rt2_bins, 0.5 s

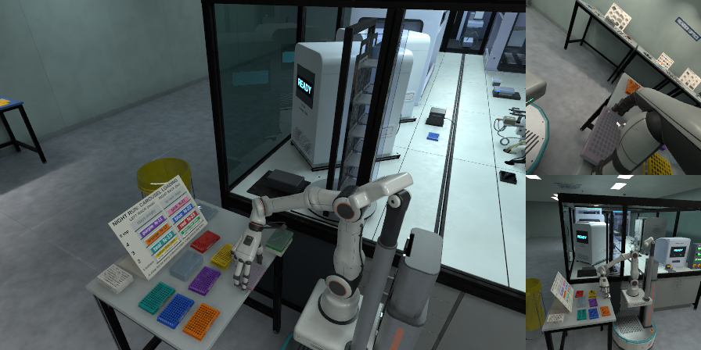R 428 97 23, 0 3 -100, 0 100 3, 128, tips 22 -7 177, 34 142 179, 9 142 178, -14 59 84, -31 58 76. Base. Camera -73 867 1094, 42 -74 -53, -87 -49 -1

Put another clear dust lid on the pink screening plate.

0 113 91 128 127 128 126 44 128 128 128 128 128 128 128 128 128 128 128 128 128 128 128 128 128 128
